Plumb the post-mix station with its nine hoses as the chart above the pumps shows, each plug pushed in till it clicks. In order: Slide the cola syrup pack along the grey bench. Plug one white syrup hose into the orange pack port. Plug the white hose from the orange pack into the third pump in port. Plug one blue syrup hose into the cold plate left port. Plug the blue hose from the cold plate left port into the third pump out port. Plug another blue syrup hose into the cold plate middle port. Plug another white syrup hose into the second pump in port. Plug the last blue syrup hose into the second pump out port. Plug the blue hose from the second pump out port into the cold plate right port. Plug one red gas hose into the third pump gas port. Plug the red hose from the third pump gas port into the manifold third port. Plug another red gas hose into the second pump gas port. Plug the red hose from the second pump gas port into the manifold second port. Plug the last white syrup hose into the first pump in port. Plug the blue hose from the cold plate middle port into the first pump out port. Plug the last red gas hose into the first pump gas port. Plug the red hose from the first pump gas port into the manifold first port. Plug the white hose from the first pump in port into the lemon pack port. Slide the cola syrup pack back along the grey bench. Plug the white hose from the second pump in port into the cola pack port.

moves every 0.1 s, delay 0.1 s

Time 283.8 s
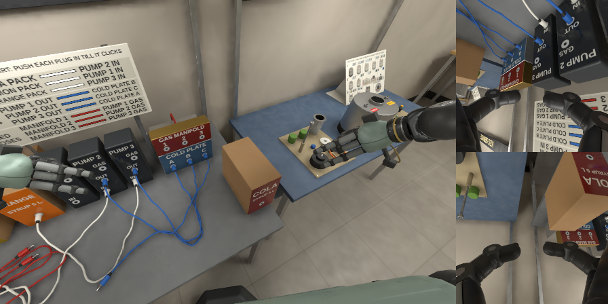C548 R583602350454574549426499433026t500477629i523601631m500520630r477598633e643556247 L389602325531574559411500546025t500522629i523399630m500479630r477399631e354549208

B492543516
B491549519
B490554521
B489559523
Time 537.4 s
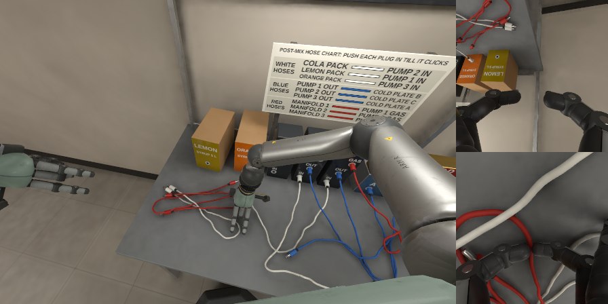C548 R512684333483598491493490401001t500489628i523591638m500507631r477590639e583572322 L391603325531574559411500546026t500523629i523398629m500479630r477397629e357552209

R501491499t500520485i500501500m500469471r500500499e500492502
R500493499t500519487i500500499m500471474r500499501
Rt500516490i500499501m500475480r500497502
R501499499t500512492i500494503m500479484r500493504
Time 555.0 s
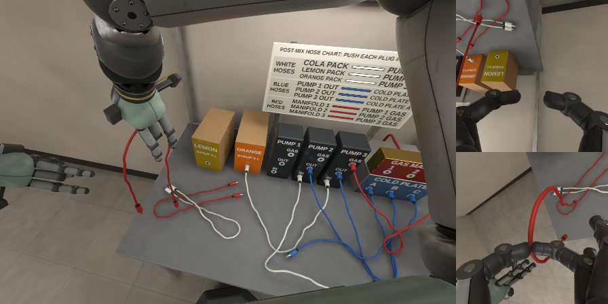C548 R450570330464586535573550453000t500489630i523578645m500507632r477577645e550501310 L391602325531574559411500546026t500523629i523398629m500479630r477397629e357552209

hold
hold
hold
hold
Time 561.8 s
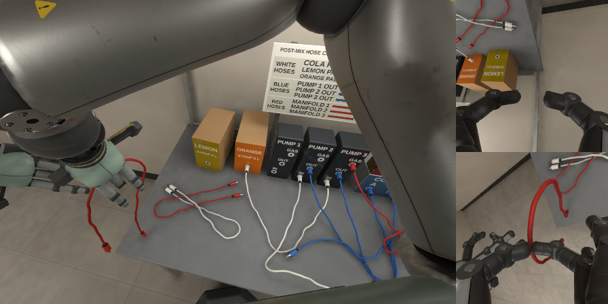C548 R434585309465587534574548453000t500490630i523575646m500506633r477575646e527503304 L391602325531574559411500546026t500523629i523398629m500479630r477397629e357552209

R524518507498500498500i500502499
R524518507498499498500e515507510
R525518507498499497500
R525518507498499497500i500501500
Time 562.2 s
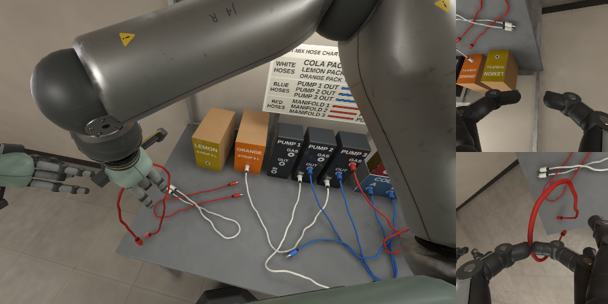C548 R445593312468589531576544452000t500490630i523577645m500506633r477577646e534506310 L391602325531574559411500546026t500523629i523398629m500479630r477397629e357552209

R525518507497499497500r500501500
R525518507497499497500
R524518506497498497500
R524518505497498497500
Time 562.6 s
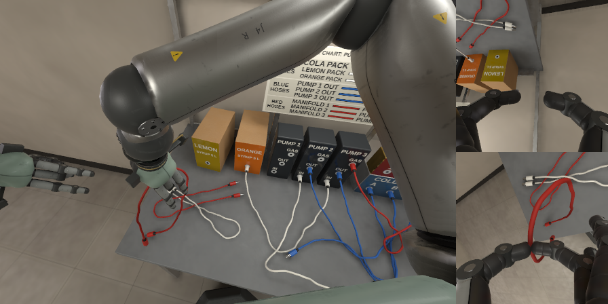C548 R455602316471592527579539452000t500490630i523578645m500506633r477578645e541510314 L391602325531574559411500546026t500523629i523398629m500479630r477397629e357552209

R524519503497498497500
R524519502497498497500r500500499
R524520501497497496500
R523520499496497496500
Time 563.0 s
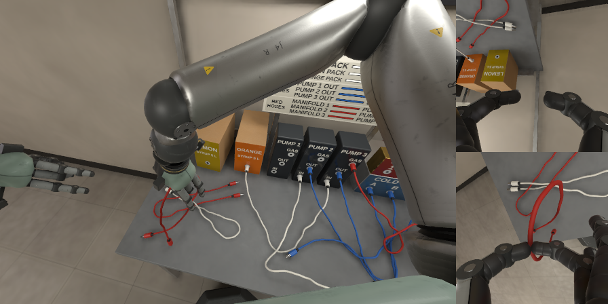C548 R465611317475594522582533453000t500490630i523577645m500506633r477577645e549515318 L391602325531574559411500546026t500523629i523398629m500479630r477397629e357552209

R523521497496497495500
R522522496496497495500e507509505
R522522494496496495500e505508504
R522521493497496495500
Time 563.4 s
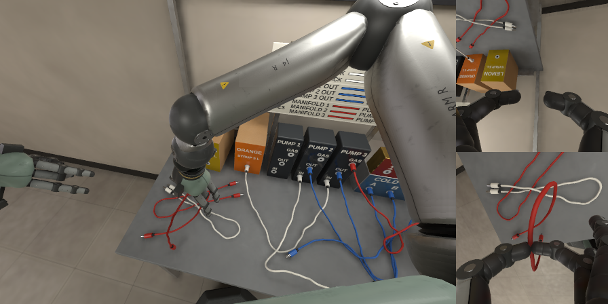C548 R474620316481597515586524455000t500490630i523577645m500506633r477578645e553520321 L391602325531574559411500546026t500523629i523398629m500479630r477397629e357552209

R522521494497497495500
R522522494496497495500
R521522494496496495500
R521522494497496495500
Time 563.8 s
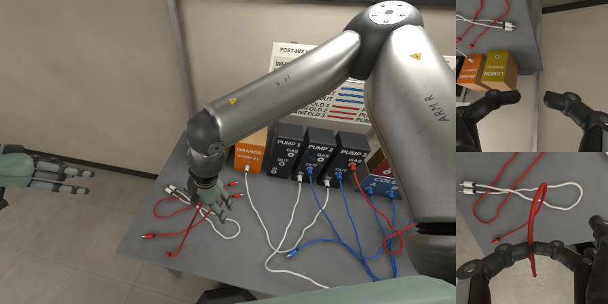C548 R483630314488599509590515459000t500490630i523577645m500506633r477578645e556525323 L391602325531574559411500546026t500523629i523398629m500479630r477397629e357552209

R521521494496497495500
R521521494496497495500
R521522494497497496500
R521522493497497496500
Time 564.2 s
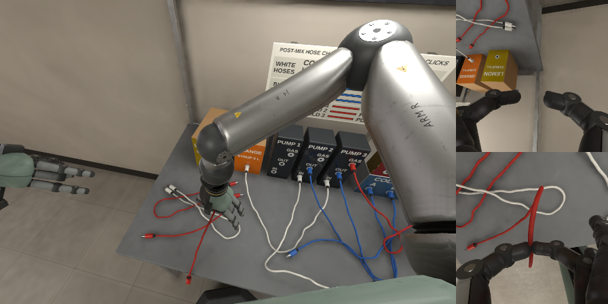C548 R492640311495600503593506463000t500490630i523577645m500506633r477578645e557530325 L391602325531574559411500546026t500523629i523398629m500479630r477397629e357552209

R521522493496497496500
R521522494496497496500
R521522494496497496500
R521522494497497496500e501511502
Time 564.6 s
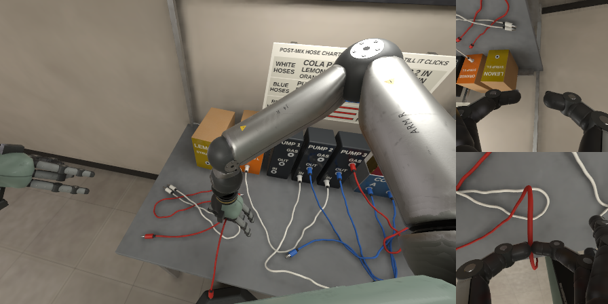C548 R501650309500600497595499467000t500490630i523577645m500506633r477578645e559537326 L391602325531574559411500546026t500523629i523398629m500479630r477397629e357552209

R521522494497497496500
R521522494497498496500
R521522494496498496500
R521522494496497495500
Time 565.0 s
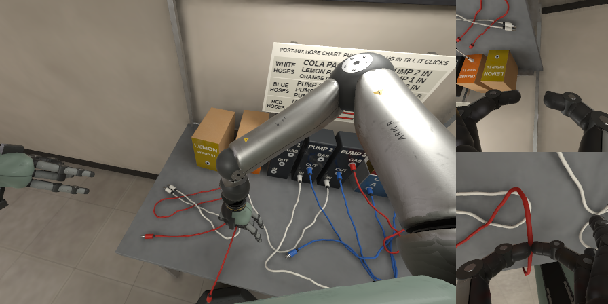C548 R510660306507599492595491471000t500490630i523577645m500506633r477578645e561542327 L391602325531574559411500546026t500523629i523398629m500479630r477397629e357552209

R520522494497497495500e504523502
R520523494497498495500e506527502
R520523494497498495500e505527500
R519523494498498495500e505529499
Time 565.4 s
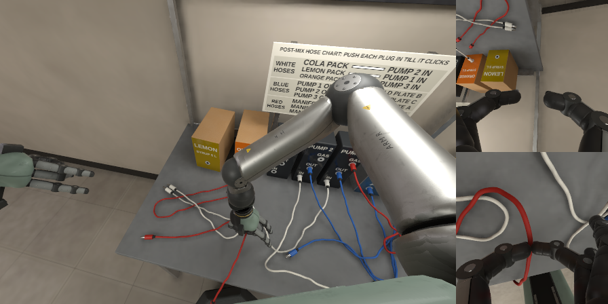C548 R518670304515598487595483475000t500490630i523577645m500506633r477578645e562551327 L391602325531574559411500546026t500523629i523398629m500479630r477397629e357552209

R517520494498498495500e503524499
R514516495498499496500e499515499
R509509497e498509499
hold
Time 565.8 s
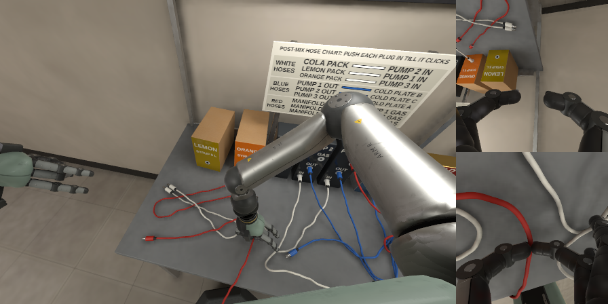C548 R525678302521596484595476478000t500490630i523577645m500506633r477578645e564561327 L391602325531574559411500546026t500523629i523398629m500479630r477397629e357552209

R501500499
hold
hold
hold
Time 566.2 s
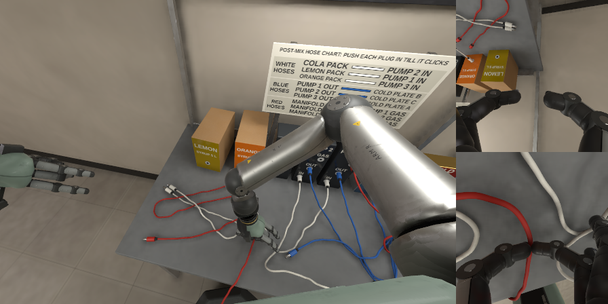C548 R525679302521596484594476478000t500490630i523577645m500506633r477578645e564562327 L391602325531574559411500546026t500523629i523398629m500479630r477397629e357552209

hold
R500500500
hold
hold
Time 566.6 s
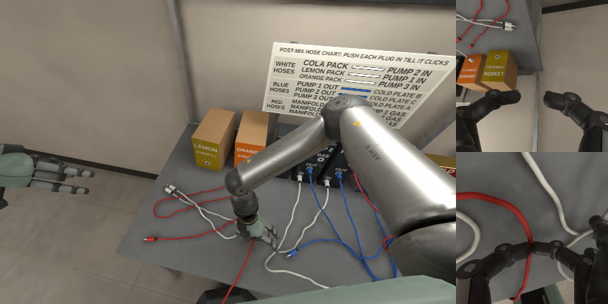C548 R525679302521596485594476478000t500490630i523577645m500506633r477578645e564562327 L391602325531574559411500546026t500523629i523398629m500479630r477397629e357552209

hold
R496489497501500501500
R490479495502500503500
R487474494503500504500
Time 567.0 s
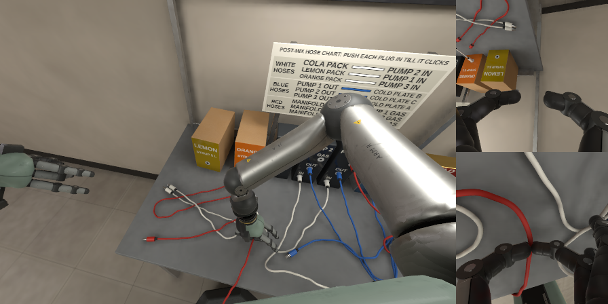C548 R523676302520597485595477478000t500490630i523577645m500506633r477578645e563561327 L391602325531574559411500546026t500523629i523398629m500479630r477397629e357552209

R486474493503501504500
R485472493503501505500
R486473493503501505500
R486472494503501504500
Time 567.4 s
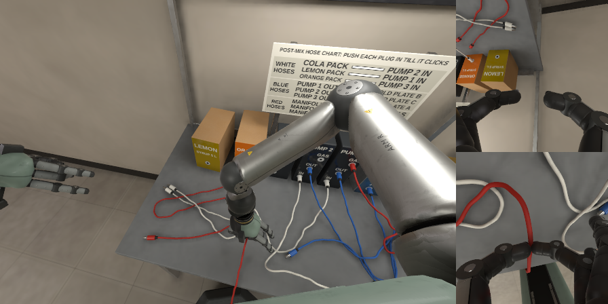C548 R516665299513599490596485476000t500490630i523577645m500506633r477578645e564554327 L391602325531574559411500546026t500523629i523398629m500479630r477397629e357552209

R485472494502501504500
R485472494502501505500
R486473495503502505500
R486472495503502505500e497481498
